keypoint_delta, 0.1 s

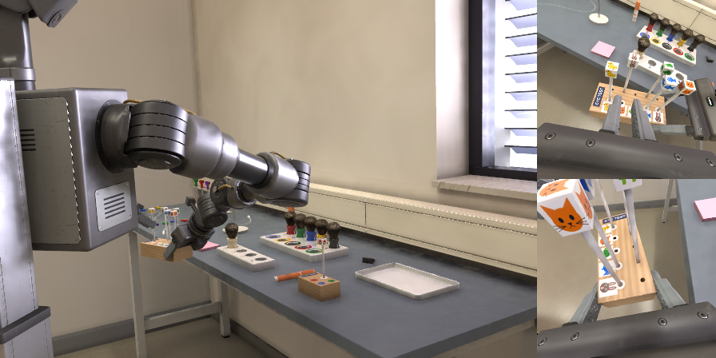R -279 405 1566, -56 66 51, 68 0 74, 70. L -363 324 1589, 56 58 59, 74 -3 -67, 17. Camera 478, -1 13 99, 100 5 0

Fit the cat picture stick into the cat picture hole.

R501500499505498509492498494 L530499473500499500500499500
